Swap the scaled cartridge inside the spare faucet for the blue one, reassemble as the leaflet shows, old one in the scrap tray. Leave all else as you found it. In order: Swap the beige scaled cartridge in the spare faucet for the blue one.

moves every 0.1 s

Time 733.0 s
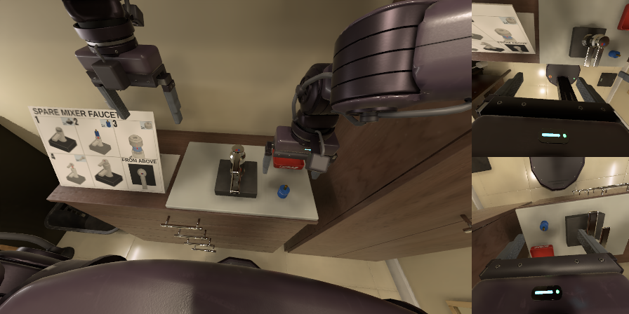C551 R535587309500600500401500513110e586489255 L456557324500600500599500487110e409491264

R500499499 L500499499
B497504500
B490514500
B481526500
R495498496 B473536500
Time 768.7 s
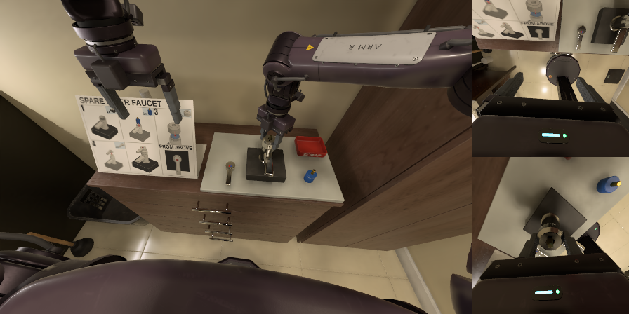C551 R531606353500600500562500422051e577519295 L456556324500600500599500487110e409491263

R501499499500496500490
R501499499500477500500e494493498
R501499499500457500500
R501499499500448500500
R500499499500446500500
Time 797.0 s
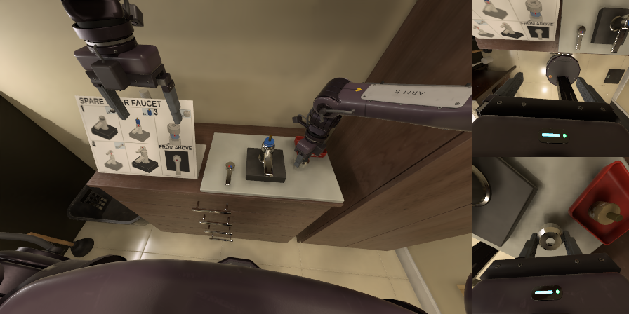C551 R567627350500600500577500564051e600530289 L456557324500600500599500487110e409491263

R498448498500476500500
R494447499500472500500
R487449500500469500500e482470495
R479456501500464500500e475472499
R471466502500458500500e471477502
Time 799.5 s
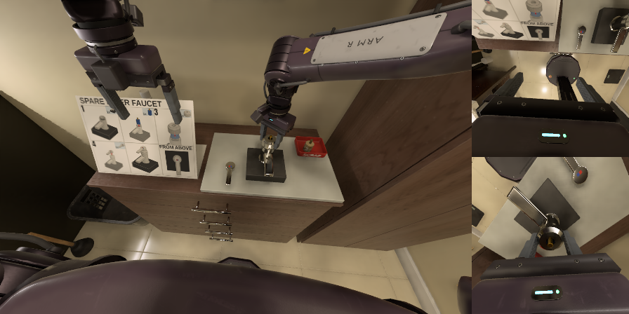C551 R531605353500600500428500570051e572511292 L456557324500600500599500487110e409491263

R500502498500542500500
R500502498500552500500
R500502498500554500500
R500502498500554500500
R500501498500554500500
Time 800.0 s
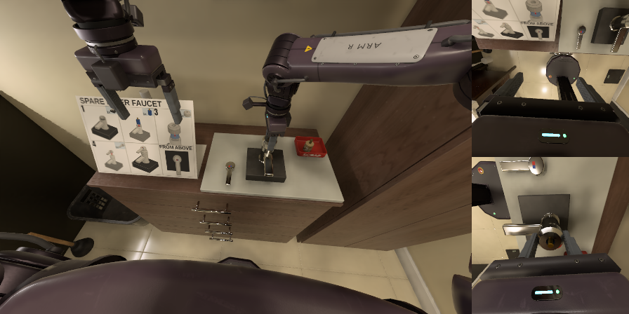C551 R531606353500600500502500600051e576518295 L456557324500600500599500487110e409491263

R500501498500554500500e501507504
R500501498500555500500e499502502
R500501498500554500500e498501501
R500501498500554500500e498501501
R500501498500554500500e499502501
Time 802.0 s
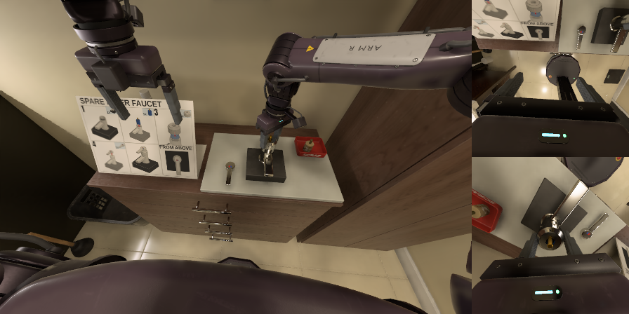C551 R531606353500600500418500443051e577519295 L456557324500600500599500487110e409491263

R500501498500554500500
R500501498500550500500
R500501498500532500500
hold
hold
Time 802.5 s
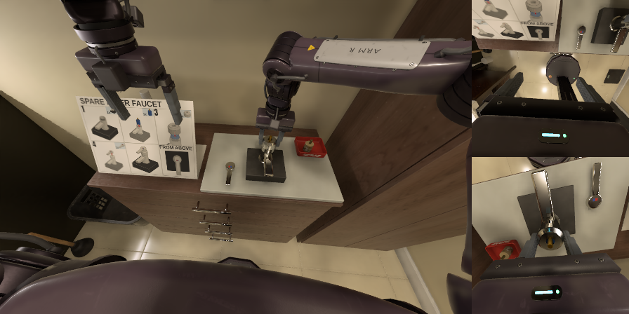C551 R531607353500600500402500518051e578523297 L456557324500600500599500487110e409491263

hold
R500499499
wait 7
R500499499500500500512
hold
hold
hold
hold
R501500498
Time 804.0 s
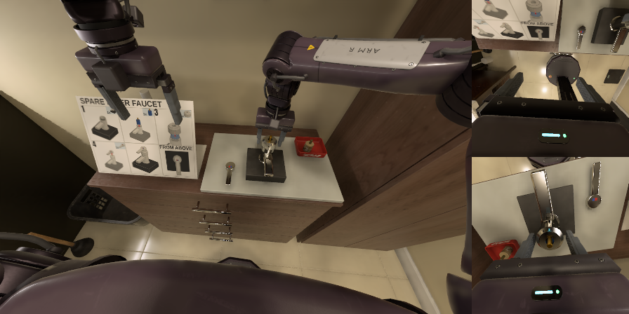C551 R531606353500600500402500518063e578523297 L456557324500600500599500487110e409491263

R501500498500495500500
R501500498500476500500e492488496
R501500498500456500500
R501500497500448500500
R500500498500447500500
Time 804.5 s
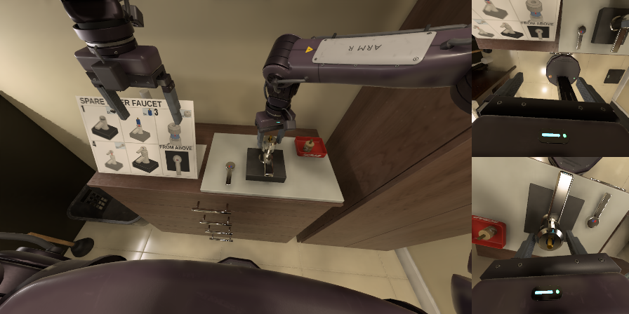C551 R531607353500600500407500464063e576518295 L456557324500600500599500487110e409491263

R501500499500446500500
R501499499500446500500
R500499498500447500500e490488495
R500499498500447500500e492492497
R501499499500446500500e497499500
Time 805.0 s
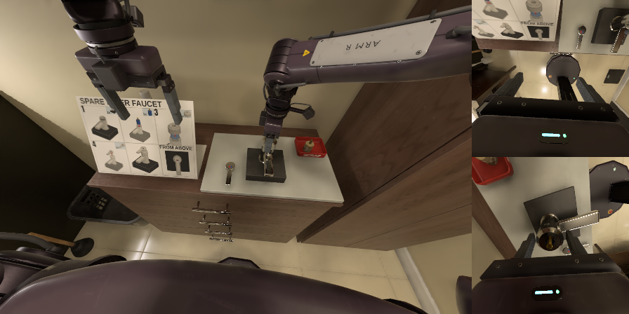C551 R531607353500600500472500404063e573512292 L456557324500600500599500487110e409491263

R501500499500447500500e499503502
R501500499500447500500e500503502
R501499499500446501500
R501499499500446501500e498500500
R501499498501447500500e499503502
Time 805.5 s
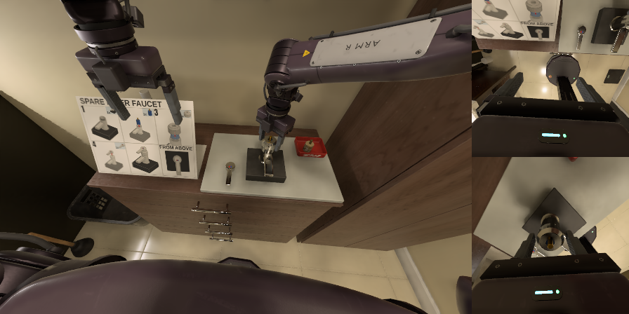C551 R531607353500600499568500426063e572512292 L456557324500600500599500487110e409491263

R501499499501447500500e499503502
R501499499500447500500e498501502
R500499498500446500500e498502502
R500500498500446500500e498501501
R501500499500447500500e497500501
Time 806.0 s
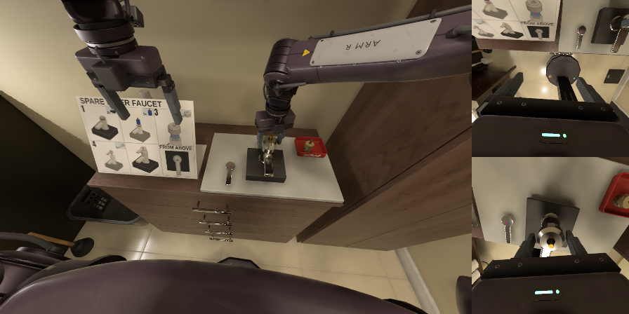C551 R531607353500600500596500529063e572512292 L456557324500600500599500487110e409491263

R501499499500446500500e498501501
R501499499500446500500e500503502
R501499499500447500500e499502501
R501499499500447500500e498500500
R500499498500446500500e498500501
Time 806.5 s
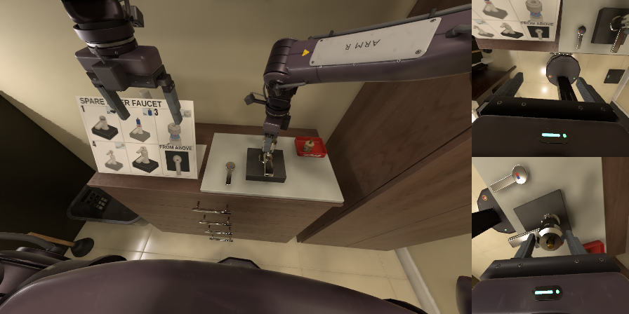C551 R531607353501600500525500597063e572512292 L456557324500600500599500487110e409491263

R500499498500447500500e499501501
R501500498500447500500e498501501
R501500499500446500500
R501499499500451500500
R501499499500471500500
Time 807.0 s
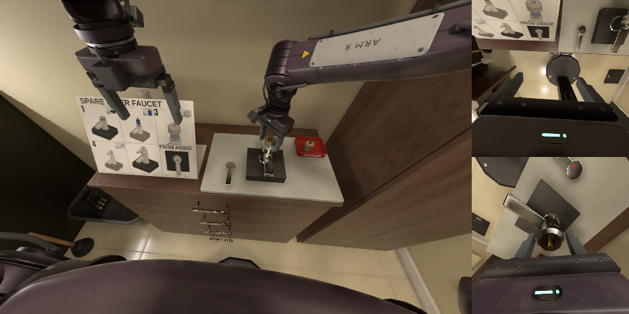C551 R531607353501600500433500574063e571510291 L456557324500600500599500487110e409491263

R500499499
hold
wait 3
R501499498
hold
hold
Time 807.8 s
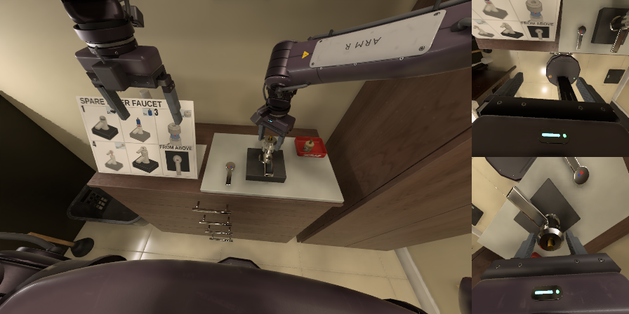C551 R531607353500600500427500569063e570509291 L456557324500600500599500487110e409491263

R501500499500500500460
R501500499500500500460
R501500498500500500460
hold
hold
R501499499500500501460
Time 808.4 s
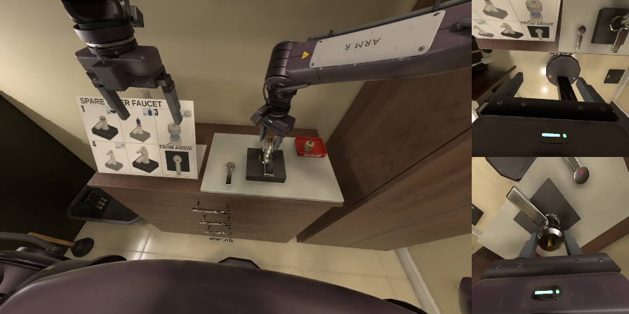C551 R531607353500600500427500569052e570509291 L456557324500600500599500487110e409491263

R501499498500500500490
R501499498500514500490
R501499498500536500490
R501499498500550500500
R501499498500553500500
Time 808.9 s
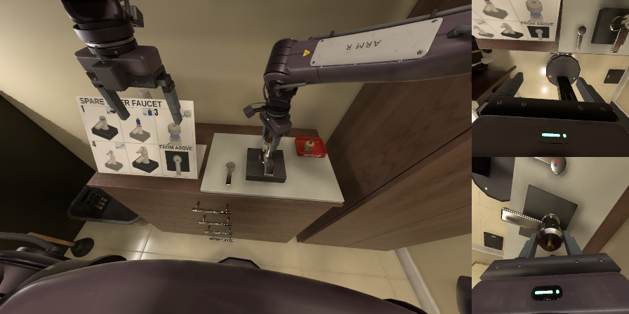C551 R531607353500600500465500594052e573512292 L456557324500600500599500487110e409491263

R502499498500553500500
R502499498500553500500
R502499498500554500500
R502499497500554500500
R501499497500554500500e501506503
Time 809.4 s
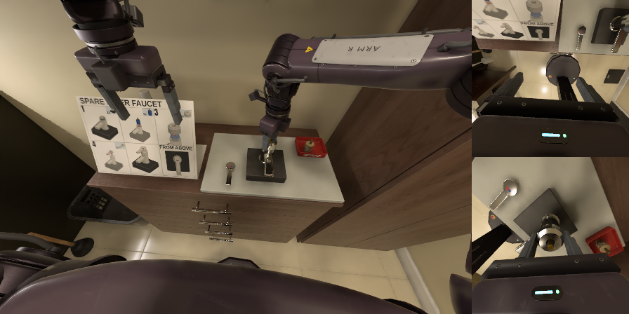C552 R531607353500600500569500572052e577519295 L456557324500600500599500487110e409491263

R501499497500553500500e499502501
R501499497500553500500e498501501
R501499497500553500500e498500501
R501500497500553500500e499501501
R501500497500553500500e498501501
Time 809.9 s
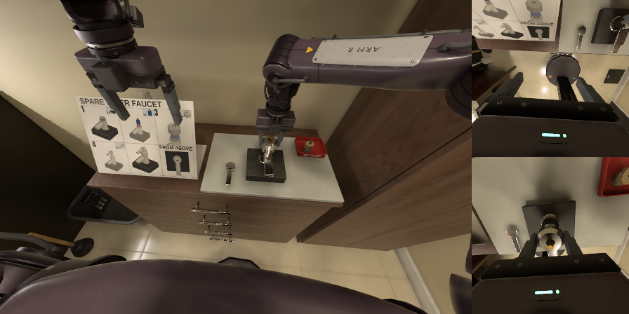C551 R531607353500600500598500480052e577520295 L456557324500600500599500487110e409491263

R501500497500553500500e498502501
R501500497500553500500e498501501
R500500497500553500500e498500501
R500500497500553500500e498502502
R500500497500553500500e497501501
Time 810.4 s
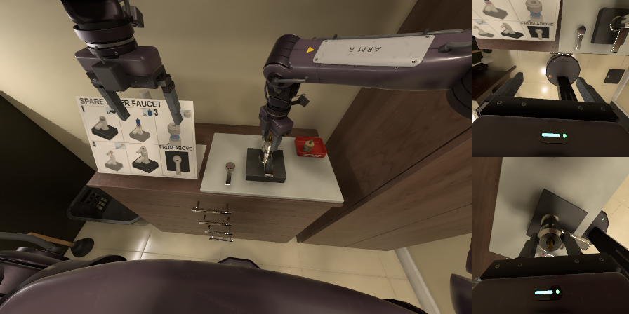C551 R531607353500600500535500406052e577519295 L456557324500600500599500487110e409491263

R500500497500553500500
R500500497500553500500e498502502
R500500498500553500500e497500501
R500500498500553500500e497501502
R500500498500553500500e497501502
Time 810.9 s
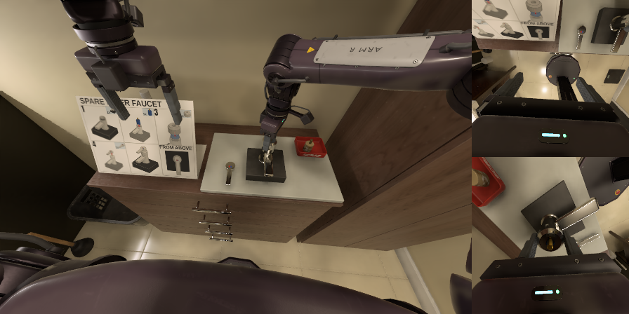C551 R531607353500600500439500421052e578520296 L456557324500600500599500487110e409491263

R500500498500553500500e497501502
R500500498500554500500e497500501
R500500498500554500500
R500500498500553500500e501509504
R501500499500539500500
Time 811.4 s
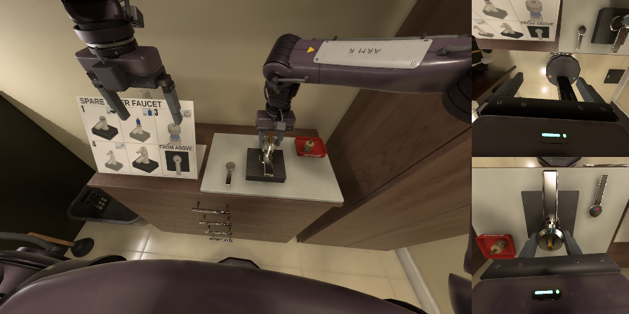C551 R531607353500600500400500500052e578521296 L456557324500600500599500487110e409491263

R501500499500517500500
R501500499500504500500
hold
hold
hold
R501500499500500500511
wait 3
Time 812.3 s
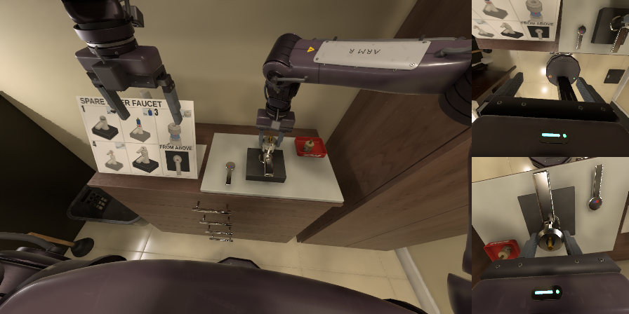C551 R531607353500600500401500515056e578522297 L456557324500600500599500487110e409491263

hold
hold
R500499498500495500500
R500499498500475500500
R500499498500456500500e494491497
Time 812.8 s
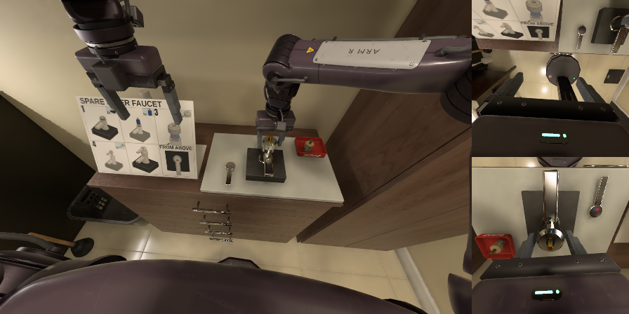C551 R531607353500600500400500499063e578522296 L456557324500600500599500487110e409491263

R501499498500448500500
R501499499500447500500
R501499499500447500500e491488496
R501499499500447500500
R500499499500447500500
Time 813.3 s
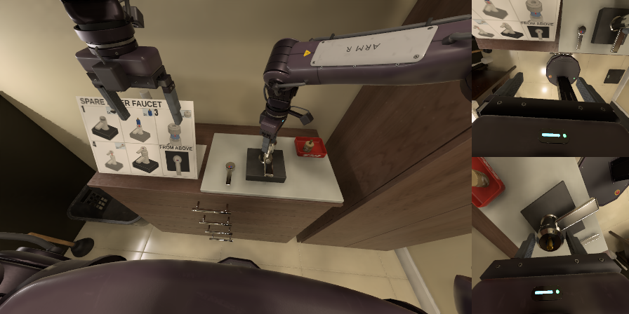C551 R531607353500600500447500415063e574515294 L456557324500600500599500487110e409491263

R500499499500447501500
R501499498500447501500e496497498
R501499498501447500500e498500500
R501500498501447500500e499502502
R501499499500447500500e499503503
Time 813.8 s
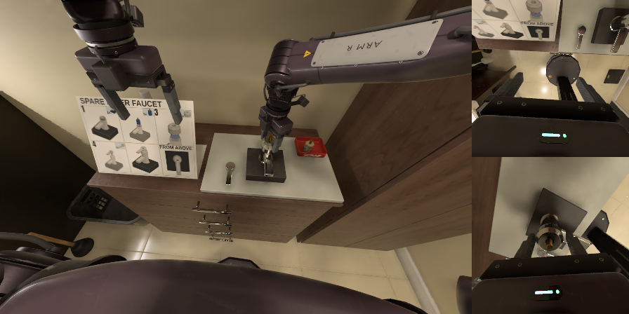C551 R531607353500600500544500410063e573512292 L456557324500600500599500487110e409491263

R501500499500447500500
R500500499500447500500e497501501
R500499498500447500500e499503502
R501499499500446500500e500503502
R501499499500447500500e499501501
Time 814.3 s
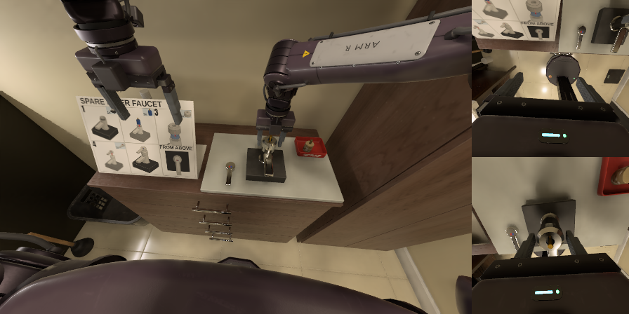C551 R531607353500600500600500500063e573513293 L456557324500600500599500487110e409491263

R501499499500447500500e499502501
R501499499500447500500
R501499499500447501500e498500500
R500499498500447501500e501503502
R501500498500447500500e501504503
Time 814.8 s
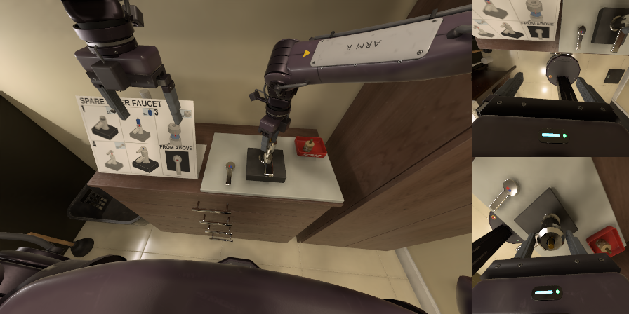C551 R531607353500600500553500585063e573512292 L456557324500600500599500487110e409491263

R501500499500446500500
R501499499500447500500e497500501
R500499498500447500500e500503502
R500499499500447500500
R501499499500447500500
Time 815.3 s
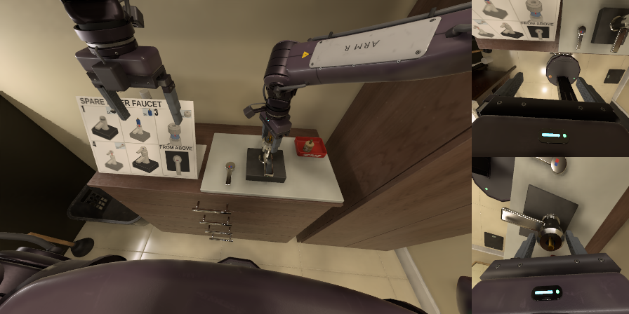C551 R531607353501600500456500590063e572511292 L456557324500600500599500487110e409491263

R501499499500452500500e493494497
R501499498500471500500
hold
hold
R500500499500500501460
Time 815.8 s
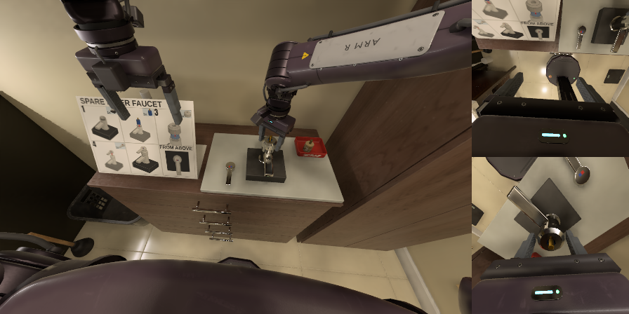C551 R531607353500600500427500569063e570509291 L456557324500600500599500487110e409491263

R500500499500500501460
R501499499500500500460
hold
R501499499500500500460
R501500498500501500490
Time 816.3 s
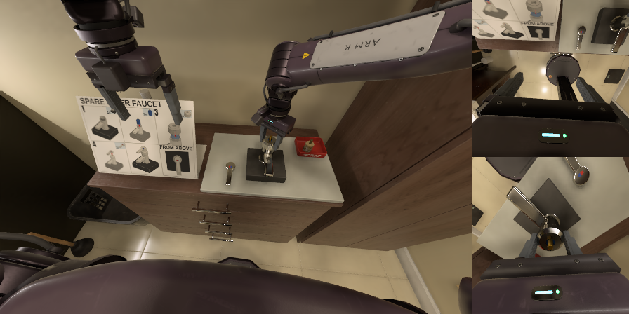C551 R531607353500600500427500568051e570509291 L456557324500600500599500487110e409491263

R501500498500501500490
R501500498500514500490
R501500498500536500500
R501500498500549500500
R501500498500553500500
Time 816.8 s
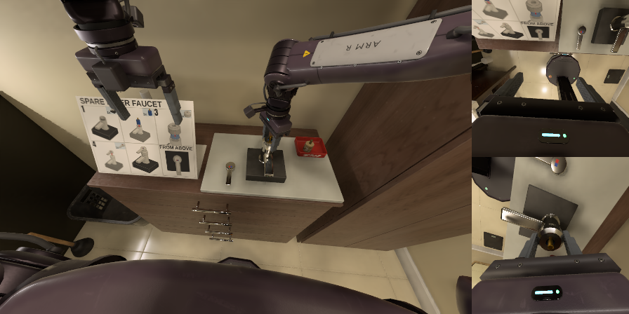C551 R531607353500600500474500597051e573512292 L456557324500600500599500487110e409491263

R501500498500554500500
R501500498500554500500
R501500498500553500500
R501500498500553500500
R501500497500553500500e501507504
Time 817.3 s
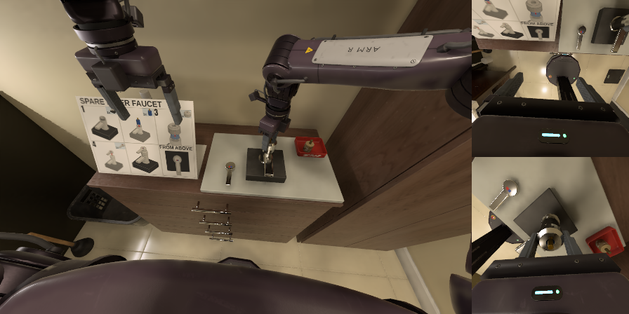C551 R531607353500600500569500573051e577520295 L456557324500600500599500487110e409491263

R501500497500553500500e499503502
R501500497500553500500e498501501
R501500497500553500500e498502501
R501500497500553500500e497501501
R501500497500554500500e497500501
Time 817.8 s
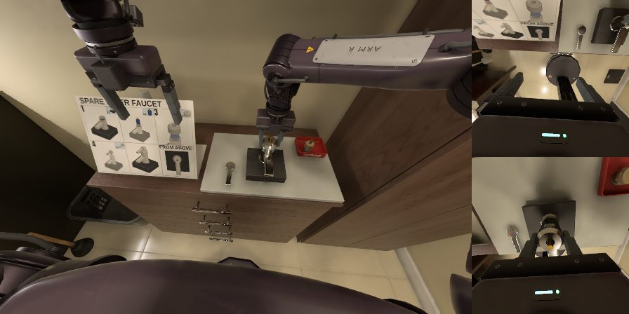C551 R531607353500600500598500480051e577520295 L456557324500600500599500487110e409491263

R501500497500553500500e498502502
R501500497500553500500e498501502
R500500497500553500500e498502502
R500500497500553500500e497501501
R500500497500553500500e497501501
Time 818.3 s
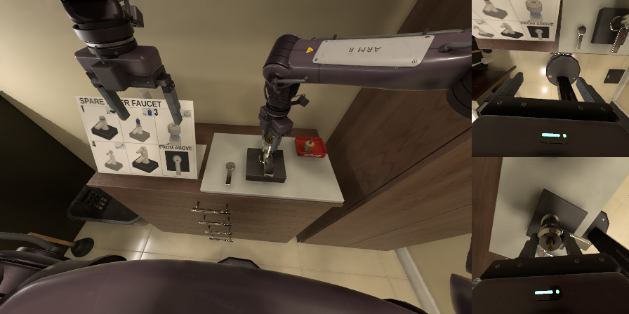C551 R531607353500600500535500406051e577519295 L456557324500600500599500487110e409491263

R500500497500553500500e498502502
R500500498500553500500e499503502
R500500498500553501500e499503502
R500501498500553501500e498501501
R500501498500553500500e499502501
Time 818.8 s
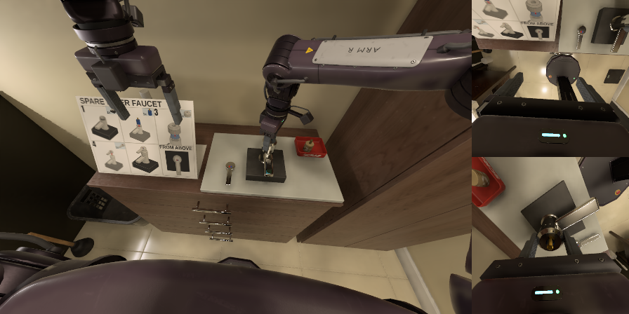C551 R531607353500600500447500415051e577520296 L456557324500600500599500487110e409491263

R500501498500553500500e499501501
R500501498500553500500e499500500
R500501498500553500500e499502501
R501501498500553500500
R501501498500540500500
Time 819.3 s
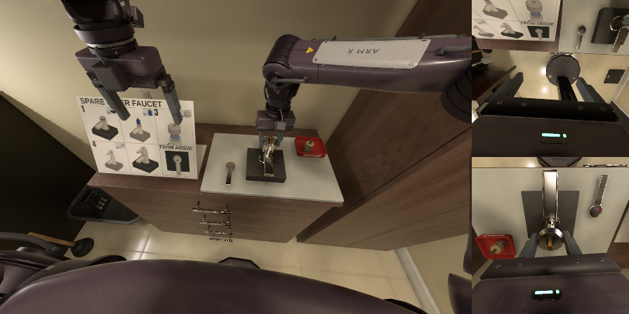C551 R531607353500600500400500507051e578521296 L456557324500600500599500487110e409491263

R501501498500517500500
R501501498500504500500
hold
R501499499
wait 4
R501499499500500500512
hold
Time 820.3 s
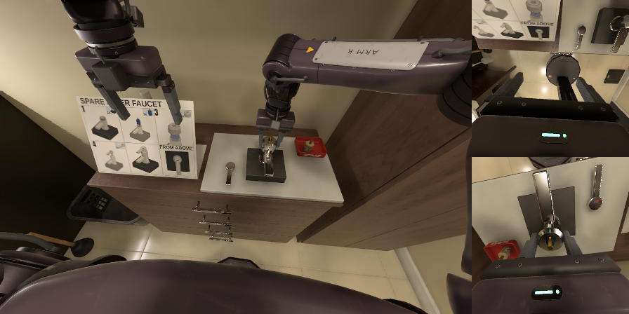C551 R531607353500600500401500516051e578523297 L456557324500600500599500487110e409491263

hold
hold
hold
hold
R500500498501490500500e497496499
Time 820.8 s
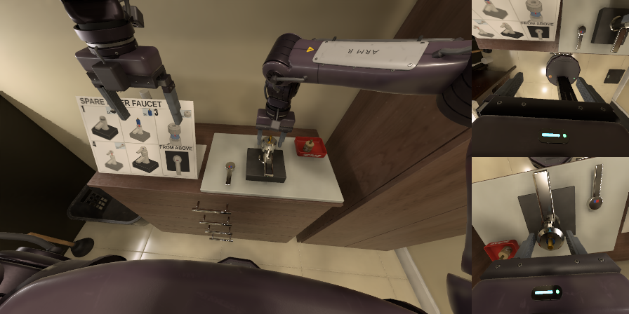C551 R531607353500600500401500514063e578522297 L456557324500600500599500487110e409491263

R500500498501470500500
R501500498500455500500e493489496
R501500498500451500500
R501499499500451500500
R501499499500450500500e491489496
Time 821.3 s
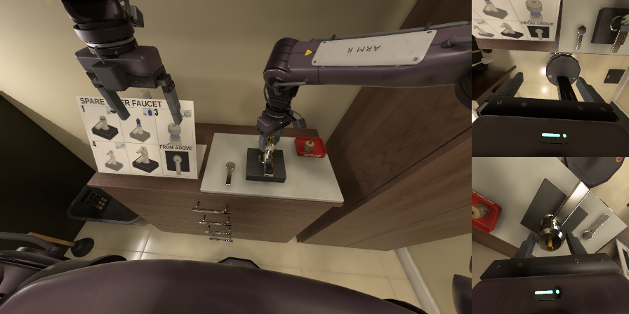C551 R531608353500600500418500442063e576517295 L456557324500600500599500487110e409491263

R501499498500450500500
R500499498500450500500
R500499499500451500500e495498500
R501499499500450500500e498502502
R501500499500450500500e499502502
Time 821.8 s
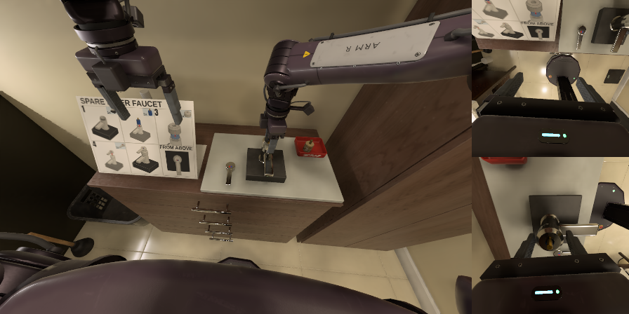C551 R531607353500600500500500400063e573513293 L456557324500600500599500487110e409491263

R501500499500451500500e499502501
R501499498500460500500
R500499498500479500500
hold
hold
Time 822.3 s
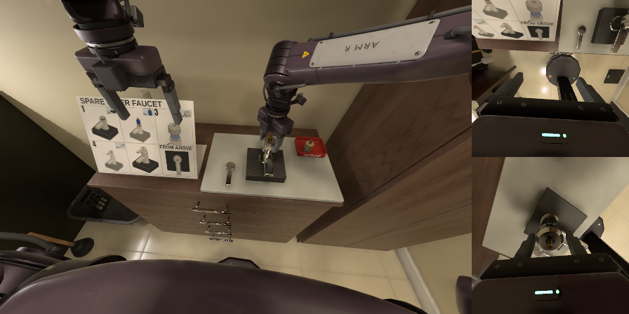C551 R531607353500600500553500415063e572512293 L456557324500600500599500487110e409491263

hold
R501499499500500501460
R501499499500500501460
R501499498500500500460
hold
hold
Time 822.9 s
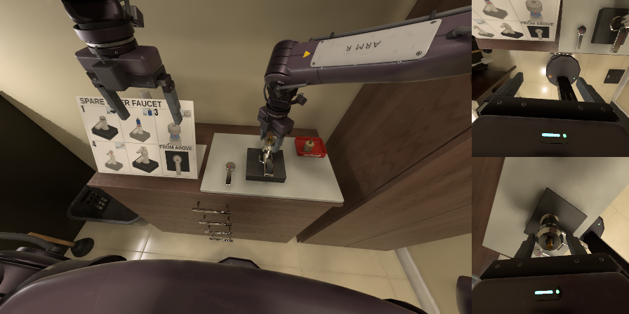C551 R531607353500600500553500415056e573512292 L456557324500600500599500487110e409491263

R501500499500500500460
R501500498500500500490
R501500498500500500490
R501500498500510500490
R501500498500529500500
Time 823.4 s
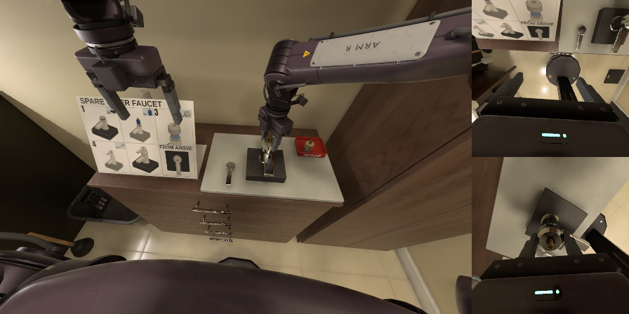C551 R531607353500600500543500410051e573513293 L456557324500600500599500487110e409491263

R501500498500544500500
R501500498500549500500
R501500498500550500500
R501500498500549500500
R501500498500549500500e502506503
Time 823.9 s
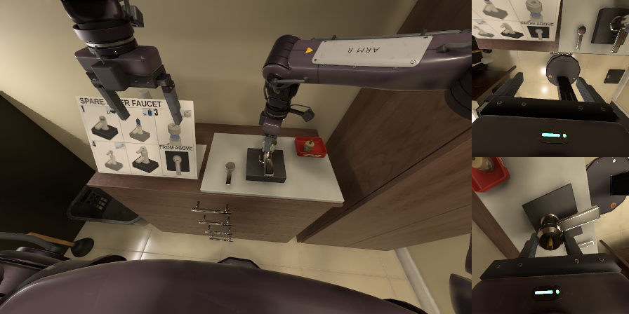C551 R531607353500600500455500411051e577520296 L456557324500600500599500487110e409491263

R501500498500550500500e500502501
R501500497500550500500e499501501
R501501497500549500500e499502501
R501501497500545500500
R501501497500537500500e498501501
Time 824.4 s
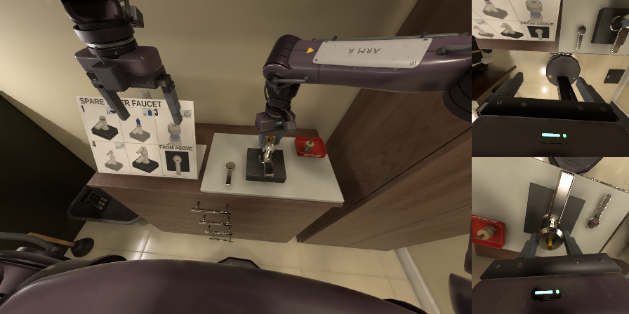C551 R531607353500600500402500479051e578521296 L456557324500600500599500487110e409491263

R501501497500530500500
R501501497500528500500
R501501497500524500500
hold
R501500499500505500500
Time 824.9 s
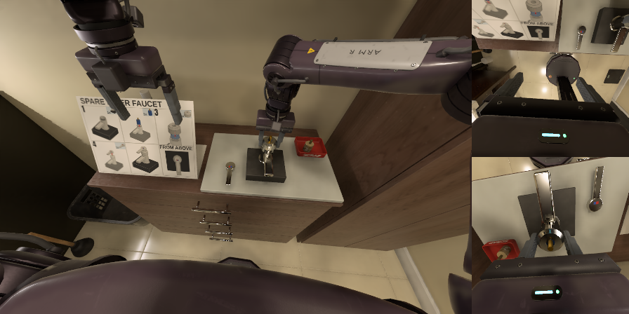C551 R531608353500600500401500514052e579522297 L456557324500600500599500487110e409491263

hold
hold
R501500499500501500513
hold
hold
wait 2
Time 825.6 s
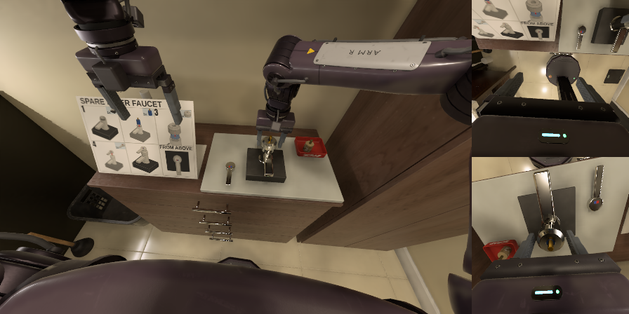C551 R531608353500600500401500515065e578522297 L456557324500600500599500487110e409491263

hold
R500496499
R500490499
R501479499e493485494
R501466498e489475489
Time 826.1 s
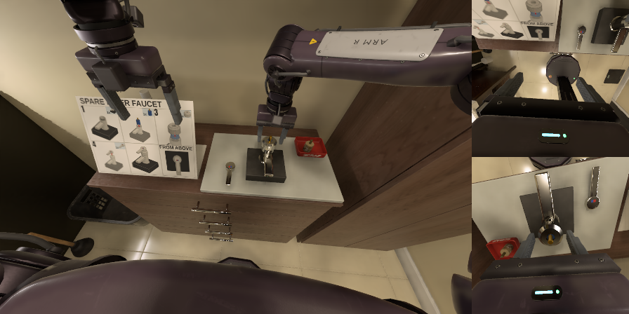C551 R531601353500600500401500515065e577519295 L456557324500600500599500487110e409491263

R492461497e483477490
R476468495500499500500e473480493
R462480494500497500500e465486498
R453492493500496500500e463496503
R451503492500496500500
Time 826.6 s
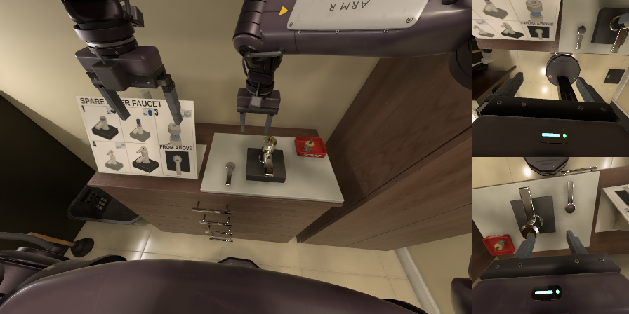C551 R513590351500600500401500511065e564509292 L456557324500600500599500487110e409491263

R454514492500496500500
R461525493500496500500
R471536495500496501500
R482545496500497501500
R491549497
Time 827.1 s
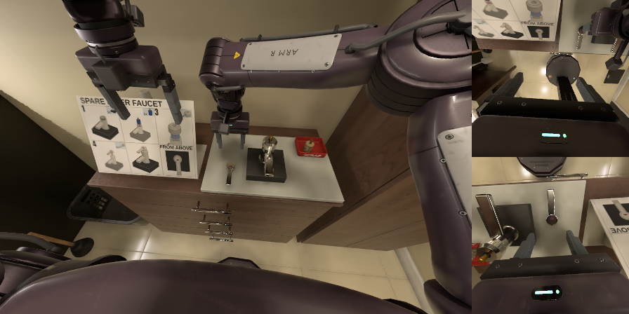C551 R497608348500600500400500504065e552519298 L456557324500600500599500487110e409491263

R497549498501498500500
R500547499e501534514
R501539498500498501500e501529511
R501526498e501519506
R501514499e499514504
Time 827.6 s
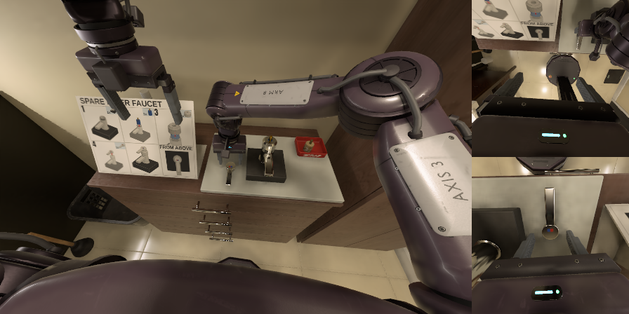C551 R496629348500600500400500501065e552533304 L456557324500600500599500487110e409491263

R501505499501500500500
hold
hold
hold
R501506500
